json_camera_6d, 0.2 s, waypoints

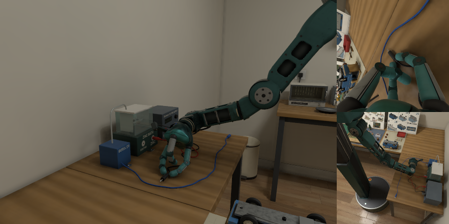R -2 178 696, -33 81 -49, 32 58 75, 25, tips 0 30 107, 14 8 153, -14 8 153. Base. Camera 354, -1 -97 -23
{"arm": {"position": [-0.002, 0.178, 0.696], "rotation": [-0.887, -0.096, 0.451, 0.317, 0.582, 0.749], "gripper": 0.025, "thumb": [0.000, 0.030, 0.107], "index": [0.014, 0.008, 0.153], "middle": [-0.014, 0.008, 0.153]}, "base": [0.000, 0.000, 0.000]}

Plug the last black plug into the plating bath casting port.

{"arm": {"position": [-0.004, 0.186, 0.696], "rotation": [-0.887, -0.098, 0.451, 0.317, 0.582, 0.749], "gripper": 0.025, "thumb": [0.000, 0.030, 0.107], "index": [0.013, 0.007, 0.152], "middle": [-0.014, 0.008, 0.153]}, "base": [0.000, 0.000, 0.000]}
